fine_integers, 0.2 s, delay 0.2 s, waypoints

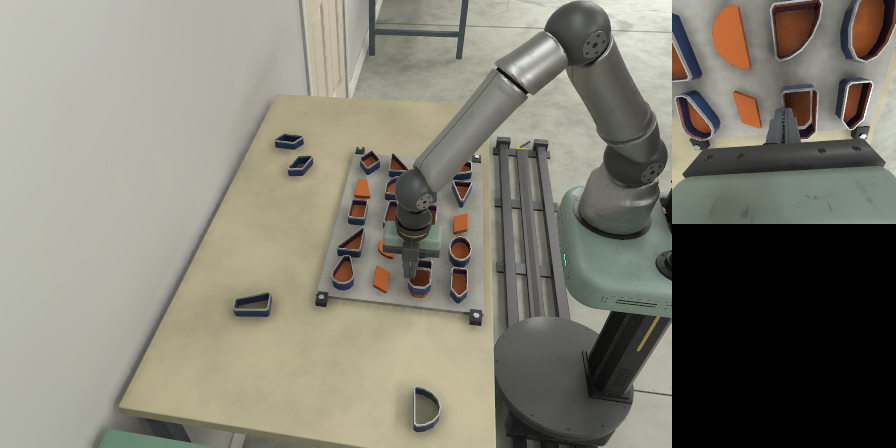R 475 244 50, 0 0 -100, -100 -1 0, 1. Base. Camera 441 1004 915, 17 -70 -69, -98 -19 -5
47520,24423,5039,-22290,22124,-38,143,0,0,0

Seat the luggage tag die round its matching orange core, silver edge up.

47532,24428,3653,-22297,22122,-35,31,2,19,1
